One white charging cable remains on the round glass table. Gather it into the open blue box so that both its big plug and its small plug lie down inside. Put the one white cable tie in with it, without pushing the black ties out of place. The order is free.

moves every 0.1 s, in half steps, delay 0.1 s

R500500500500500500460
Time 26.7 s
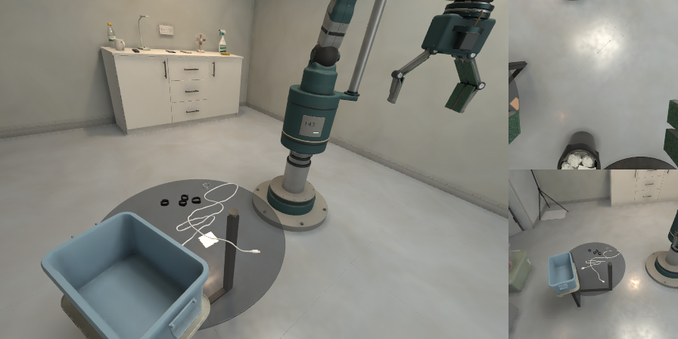C530 R621531411500600500600500493164e600373544

R484508504500496500460
R460520510500490500460
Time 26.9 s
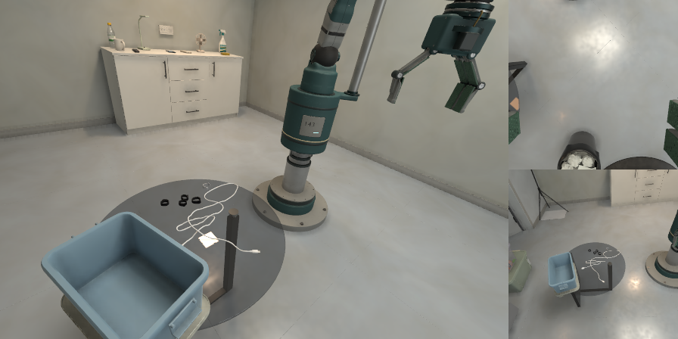C530 R619532412500600500600500494164e600373544

R436532515500484500500
R418542519500480500460
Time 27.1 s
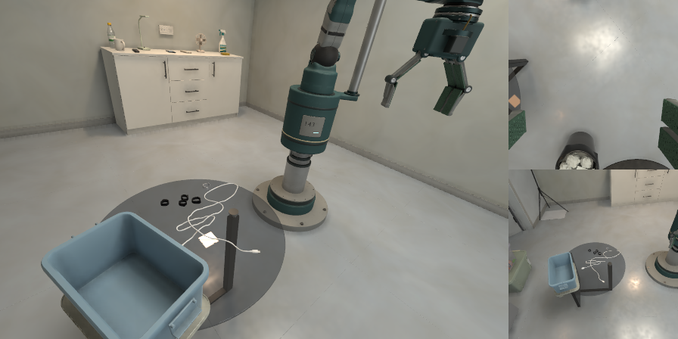C530 R612535413500600500600500501134e598373544

R408546521500478502460
R406546523500478502460
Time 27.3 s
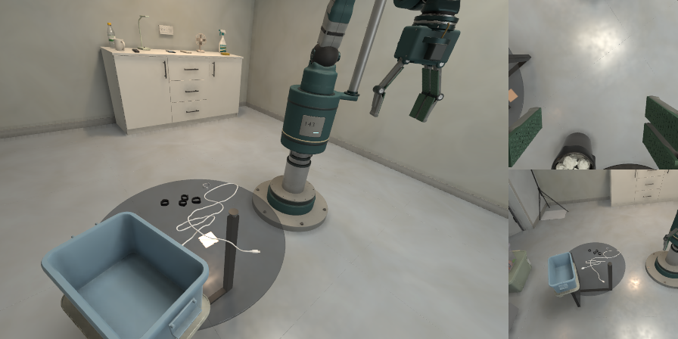C530 R602540416501600499600499510124e596373543

R406548523502478504460
R404548523502478504460
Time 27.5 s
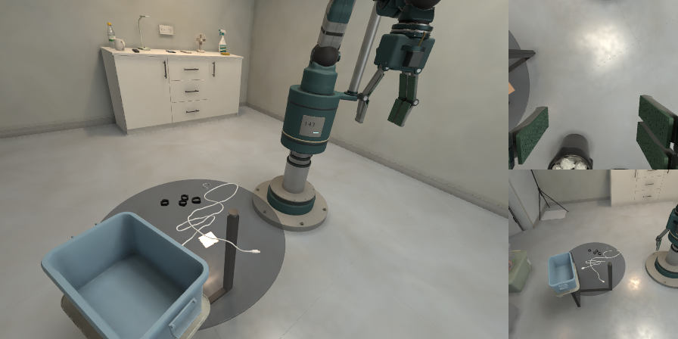C530 R592546418502600499598499518089e593374541

R406548523500478504463
R404546523500476504500
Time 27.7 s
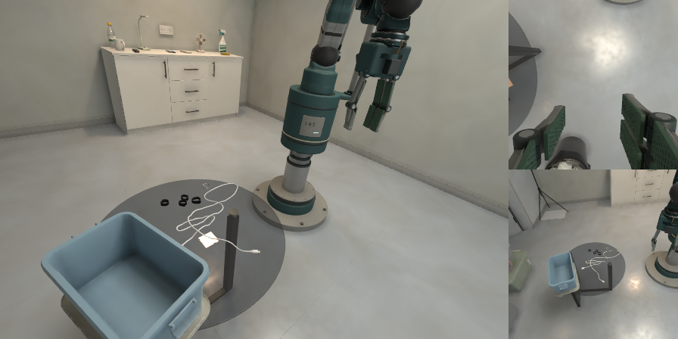C530 R581551421502600499596498527056e590375538

R406546523502476504500
R406548523502478506500
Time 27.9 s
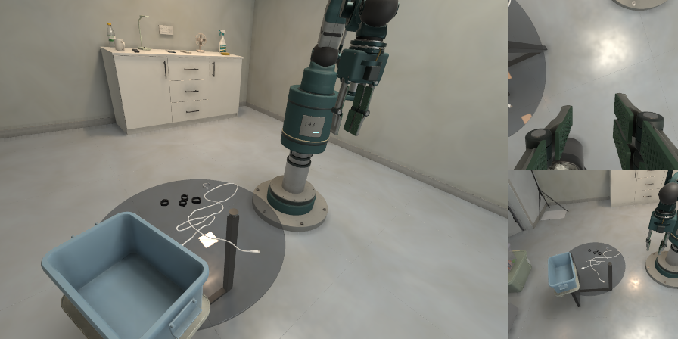C530 R570557424502600499593498536052e586376535

R406548521502478506500
R404546523502476504500
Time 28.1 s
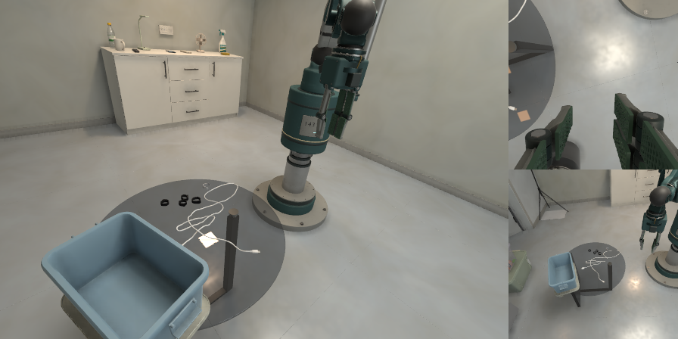C530 R560562426502600499590499544052e582377532

R404548523502476504500
R404548523502478506500
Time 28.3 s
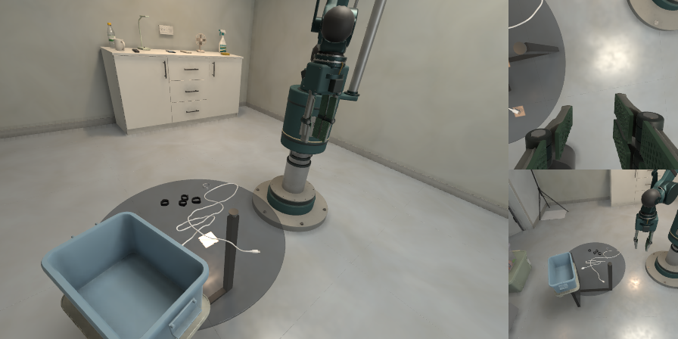C530 R549568429502600499585499553052e577379528

R404548521502478506500
R404548521502478504500
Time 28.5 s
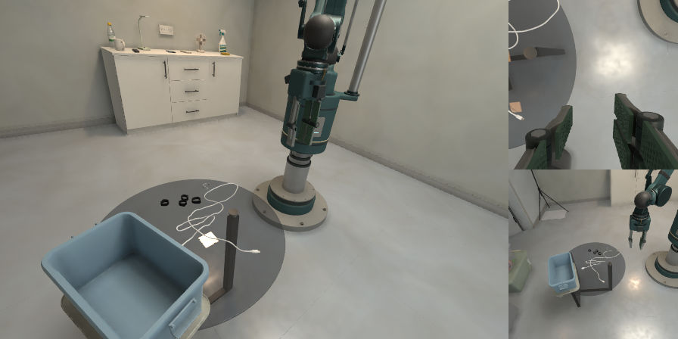C530 R539573432502600499580499560052e572382524

R406548521502478504500
R406546523502476504500
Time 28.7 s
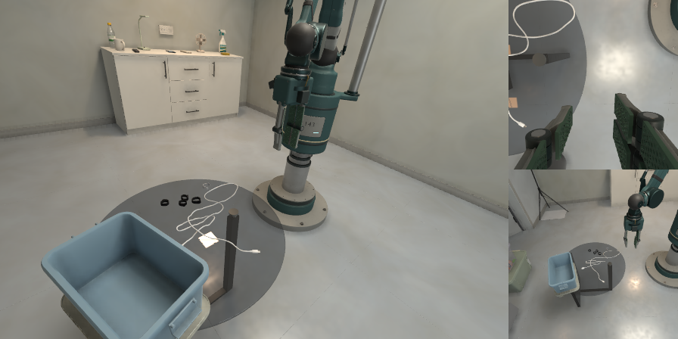C530 R528579434502600499574499567052e565385520

R404546523502476504500
R404548521500478504500
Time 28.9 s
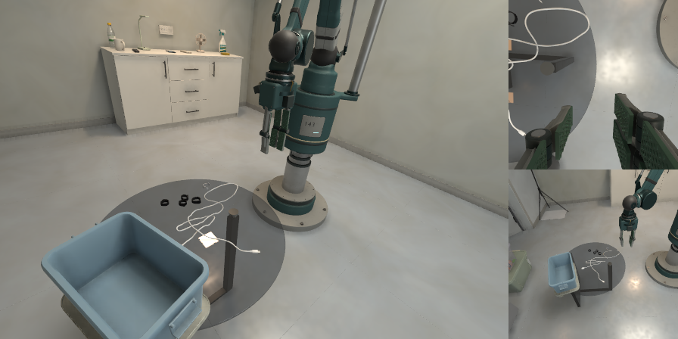C530 R518584437502600499568499574052e559388517

R404550521500478504500
R404548521502476506500
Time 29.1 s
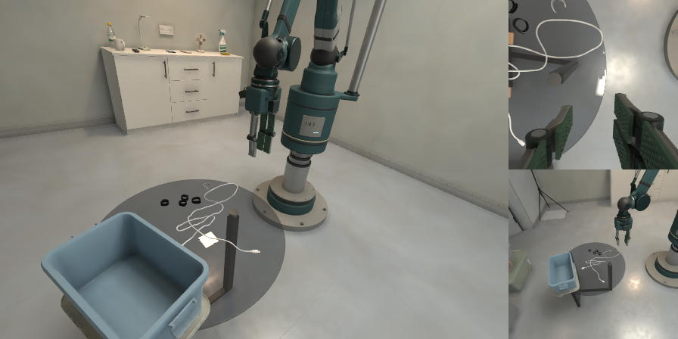C530 R507589440502600499561500579052e551392514

R406548521502476504500
R406548523502478504500
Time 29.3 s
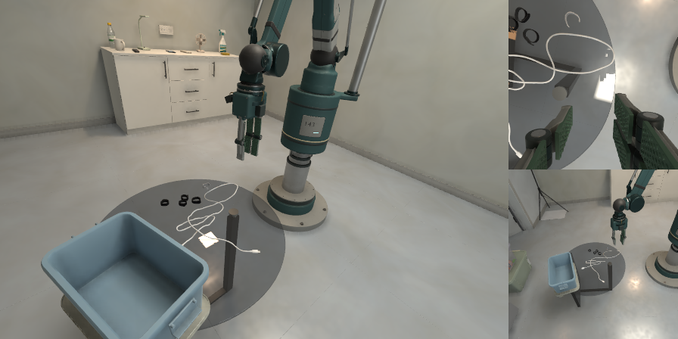C530 R497595442502600499553500585052e544396512

R404548523502478504500
R406546521502476504500
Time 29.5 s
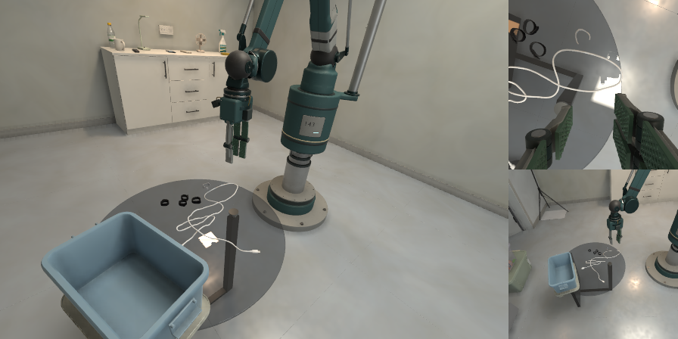C530 R486600445502600499545500589052e536401510

R404550521502476504500
R408554521502478504500
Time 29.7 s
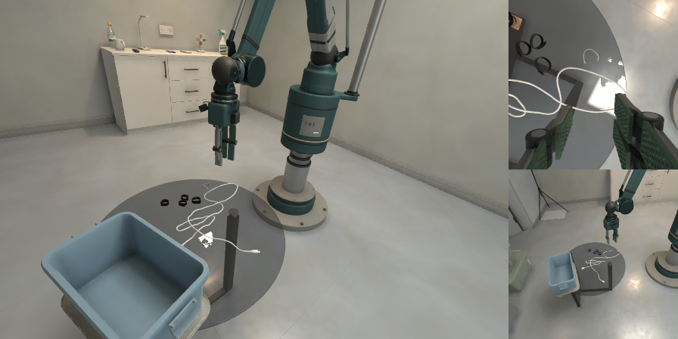C530 R476606447502600499537500593052e528406509

R420560519502480504500
R438566513500482504500
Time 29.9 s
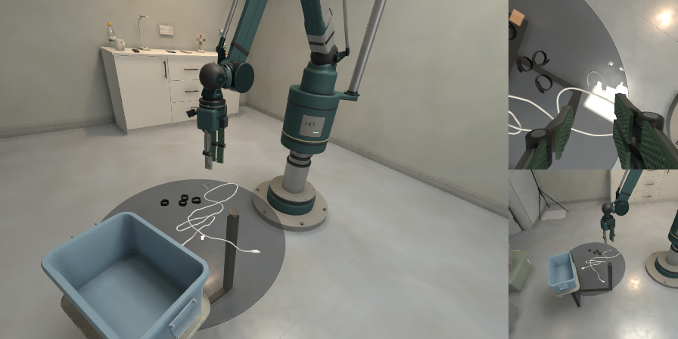C530 R466613450502600500529500596052e521412508

R458570508500490504500
R474570506
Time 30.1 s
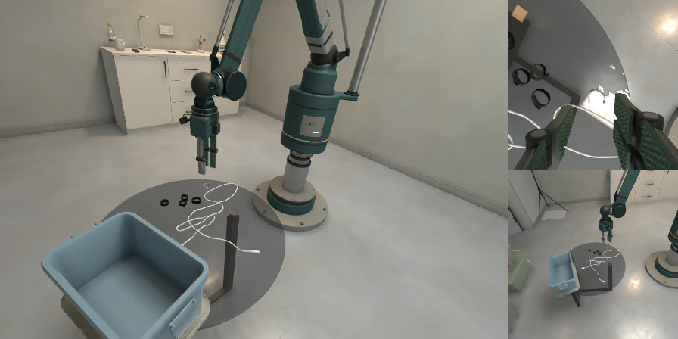C530 R461621451501600499524501597052e515418505

R486562502502500502500
R496552500
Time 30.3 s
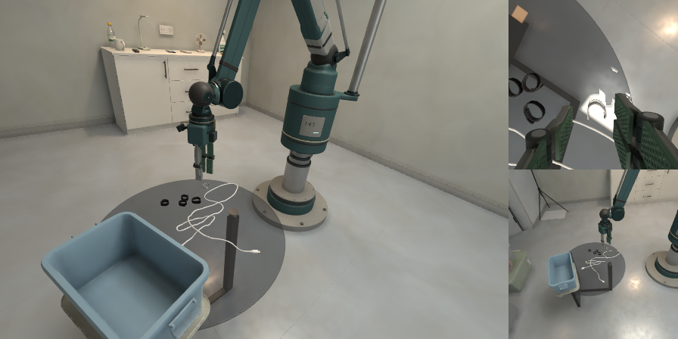C530 R460628451501600499524501597052e511424502

R500534500
hold
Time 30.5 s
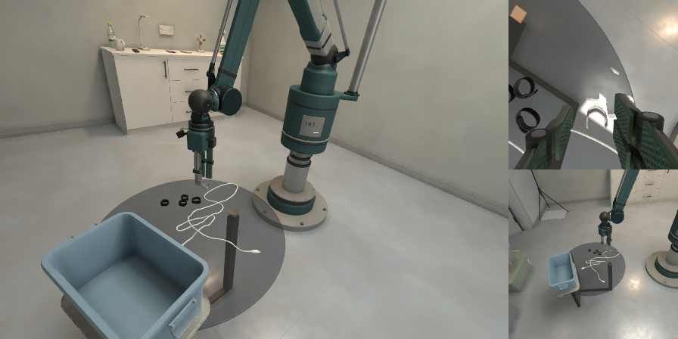C530 R460632451500600500524500597052e509427500

hold
hold
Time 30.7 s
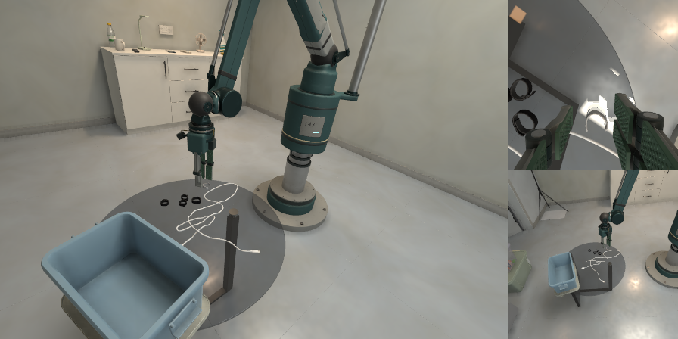C530 R460632452500600500524500597052e509427500

hold
R502502500
R504506502
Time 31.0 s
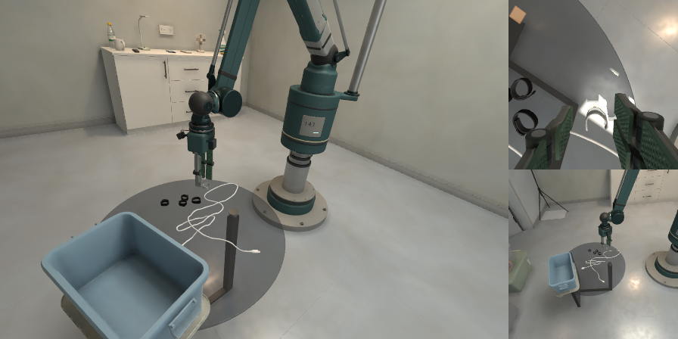C530 R460633452500600500524500597052e509427500

R506506504
R506506504
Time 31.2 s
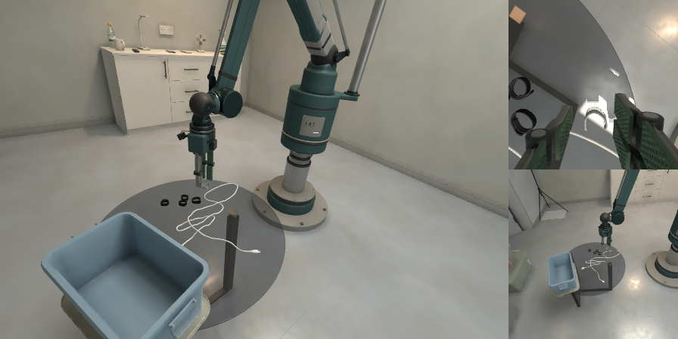C530 R460633452500600500524500597052e509428500

R506506504
R504508504
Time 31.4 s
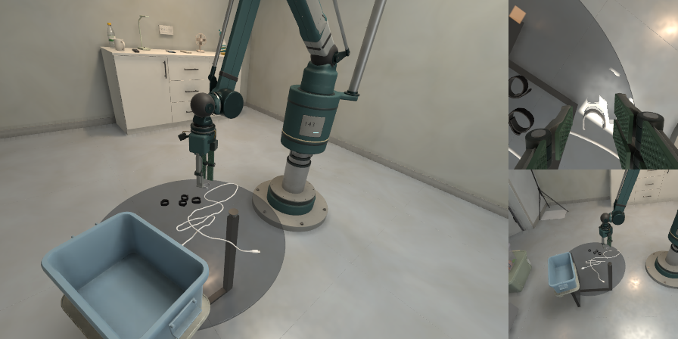C530 R461634452500600500524500597052e509428500

R502510502
R500510500
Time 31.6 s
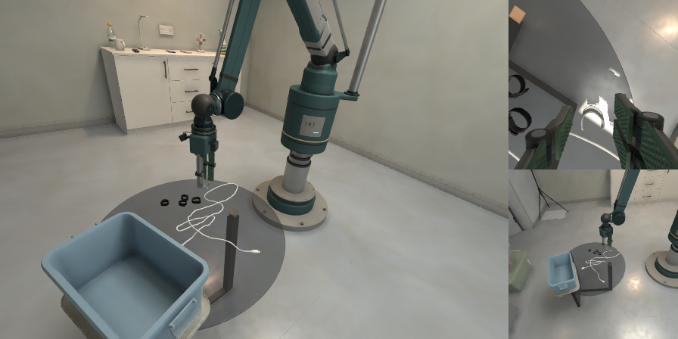C530 R461635453500600500524500597052e508429499

R500510500
R500510500
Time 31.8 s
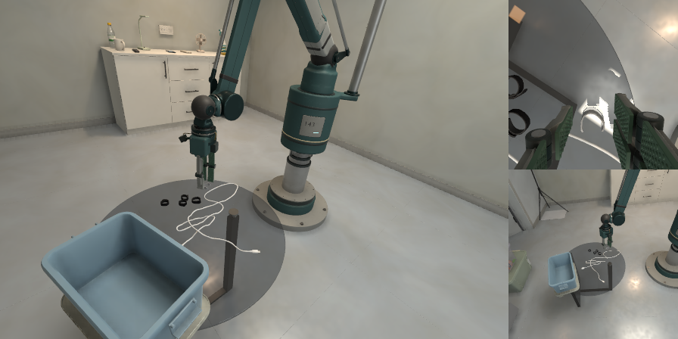C530 R461636453500600500524500597052e508430499

R500510500
R500510500
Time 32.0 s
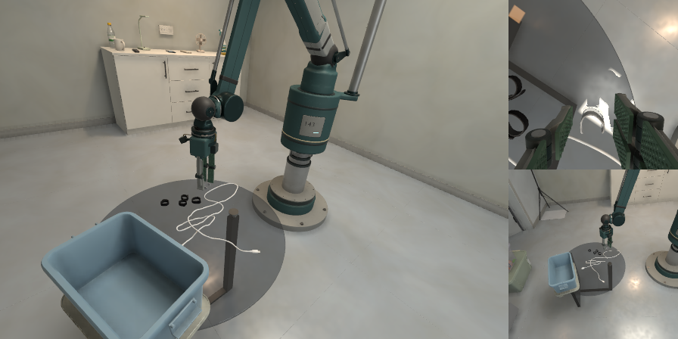C530 R461637453500600500524500597052e507431498

R500510500
R500510500
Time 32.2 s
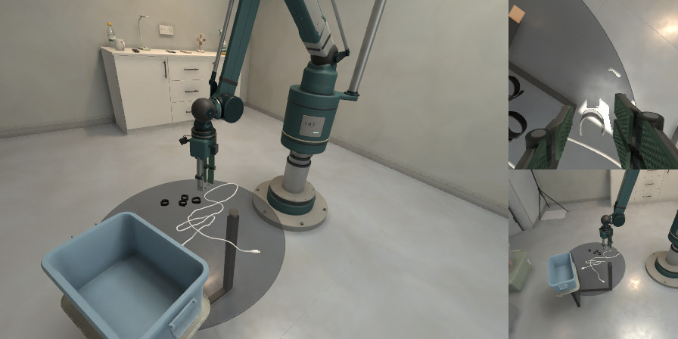C530 R461639453500600500524500597052e507432498

R500500500
hold
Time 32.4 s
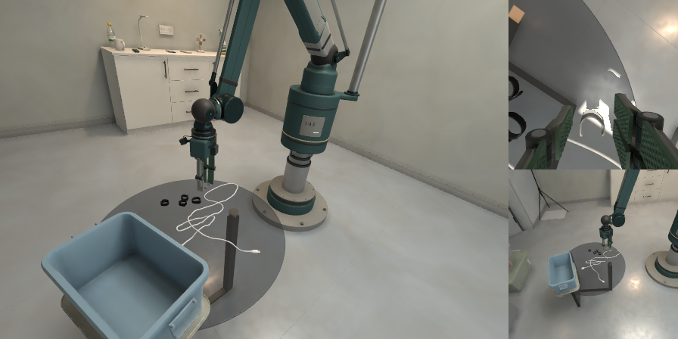C530 R461639453500600500524500597052e507432498

hold
hold
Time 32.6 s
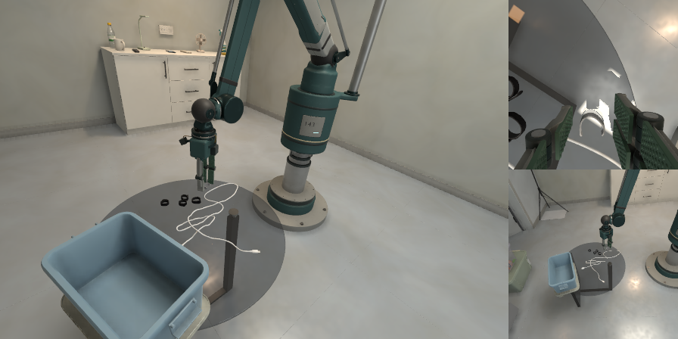C530 R461639453500600500524500597052e507432498

hold
hold
R500500500500500500460
R500500500500500500460
R500500500500500500460
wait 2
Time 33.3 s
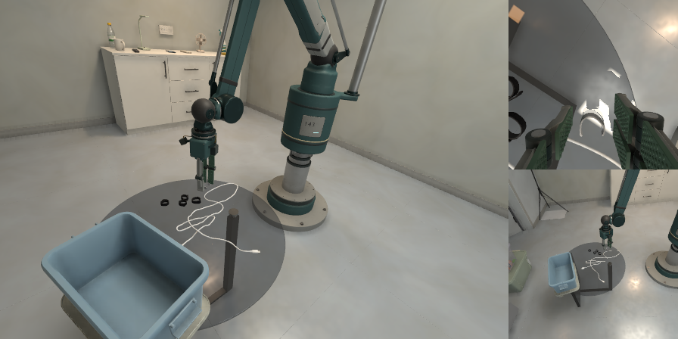C530 R461639453500600500524500597048e507432498

R500500500500500500460
R500500500500500500470
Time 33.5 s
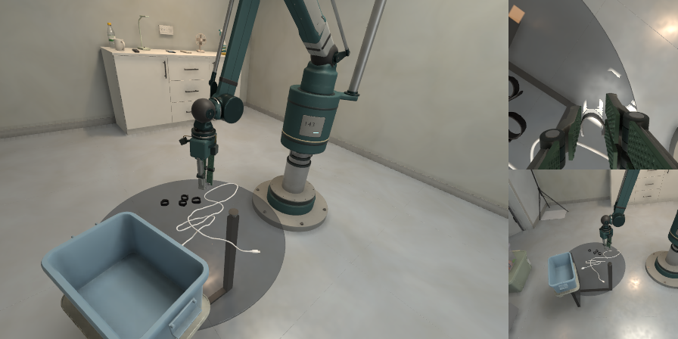C530 R461639453500600500524500597010e507432498

hold
hold
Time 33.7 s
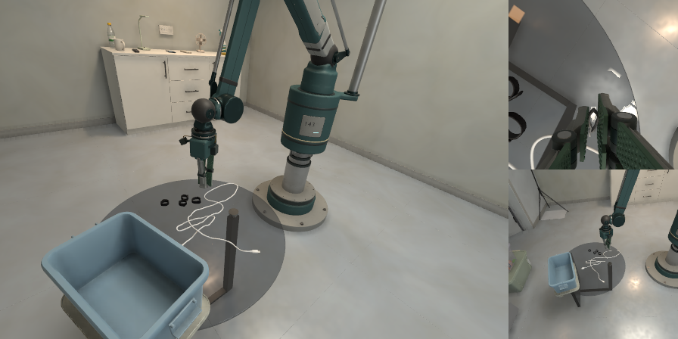C530 R461639453500600500524500597010e507432498

hold
R500478500
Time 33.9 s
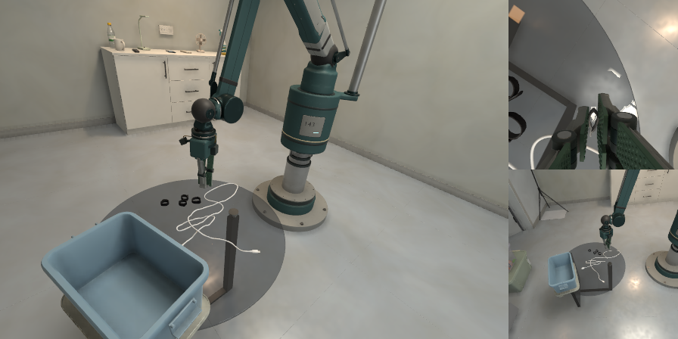C530 R461639453500600500524500597010e507432498

R500452500
R500432500
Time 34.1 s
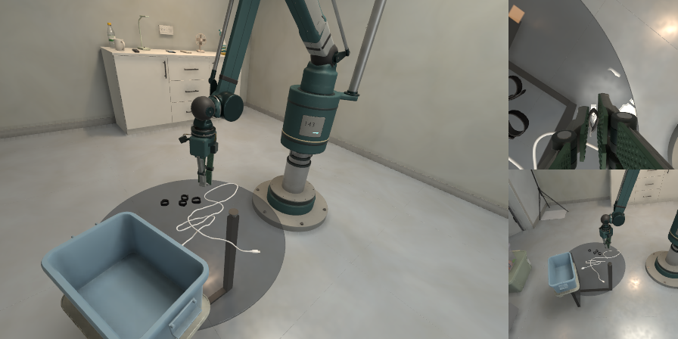C530 R461633453500600500524500597010e509427500

R500426498
R500436498
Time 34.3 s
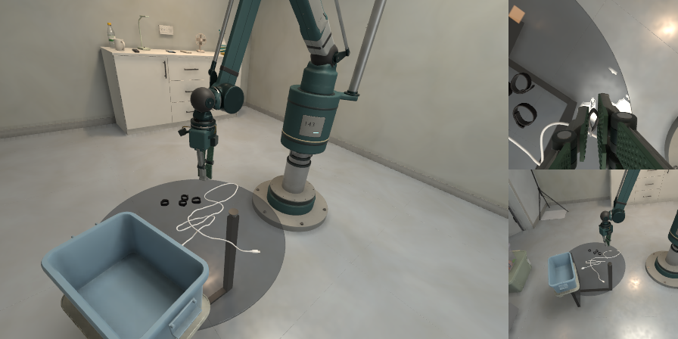C530 R461625453501600500524499597010e513421504

R500456498
R500478500
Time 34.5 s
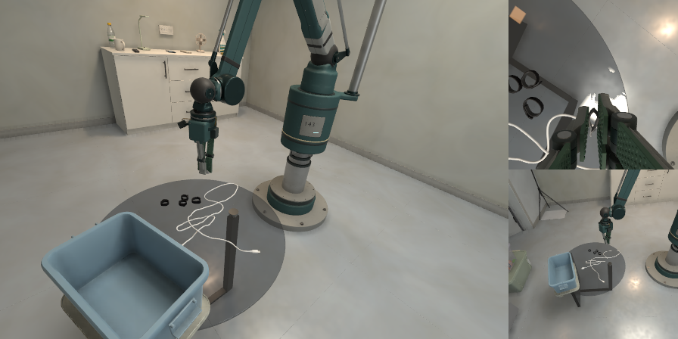C530 R461619452500600500524500597010e515417506

hold
hold
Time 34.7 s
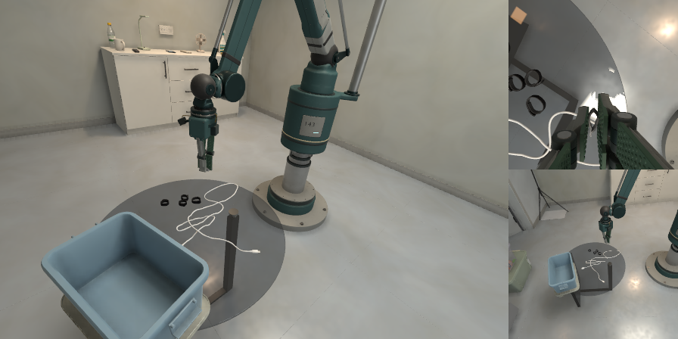C530 R461618452500600500524500597010e516416506

hold
R496484480
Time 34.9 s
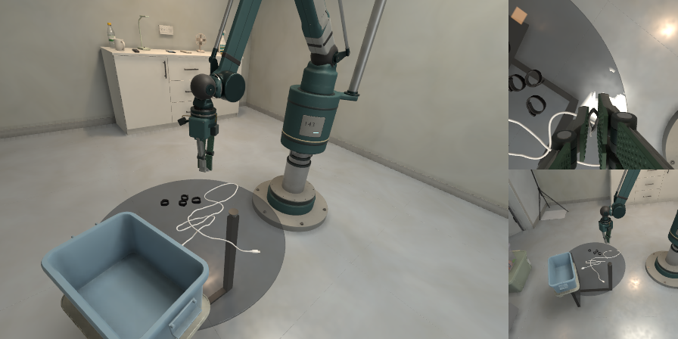C530 R461619452500600500524500597010e516416506

R490466458
R485452438
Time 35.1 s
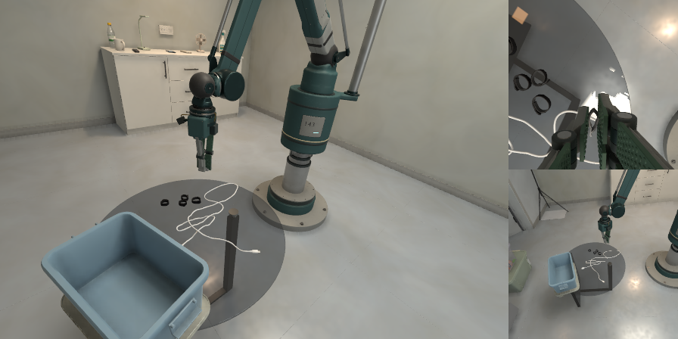C530 R460615448501600501524499597010e518415506

R483444424
R483438418
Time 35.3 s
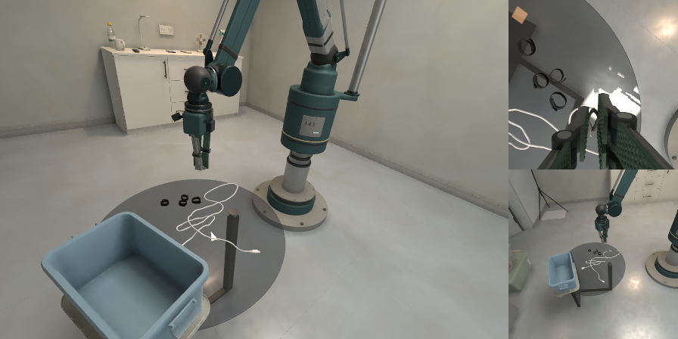C530 R458608439501600501524498597010e521413505

R481438416
R479440414
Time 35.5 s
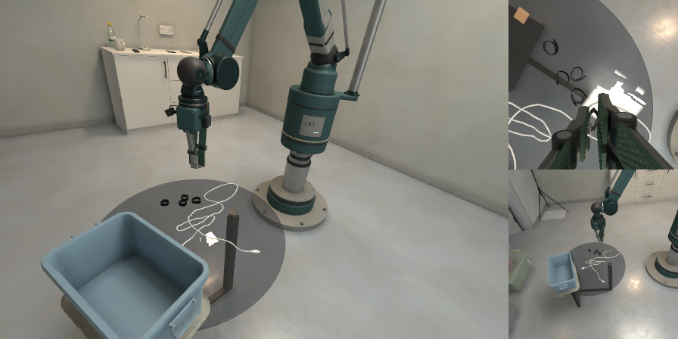C530 R456601430501600502524498597010e523412505

R479446410
R479458410496510502500
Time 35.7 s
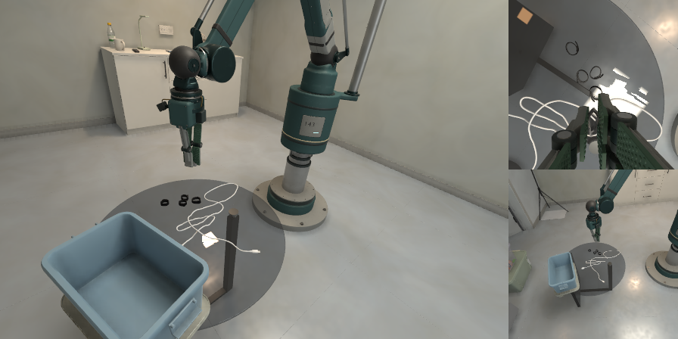C530 R454595420501600502524498597010e525412503

R479470408496522502500
R479484406496530502500
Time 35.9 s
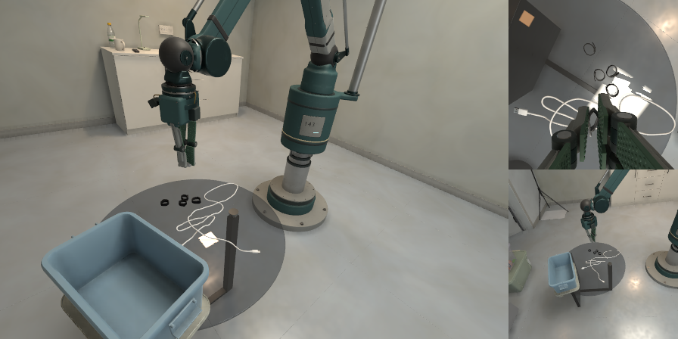C530 R451591410501600502533498595010e525415500

R479494406496534504500
R479500406496536502500
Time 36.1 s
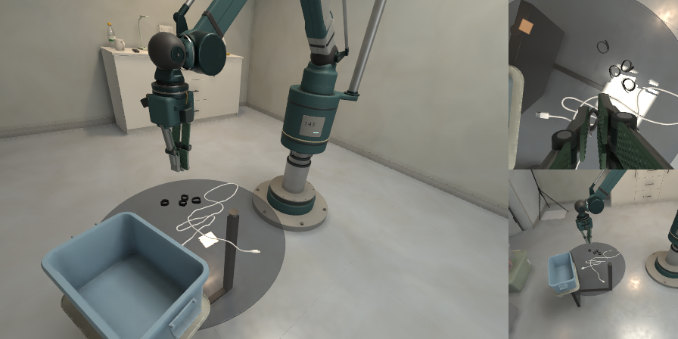C530 R449590400501600502545498589010e524419495

R479500404496536502500
R477502404496536502500
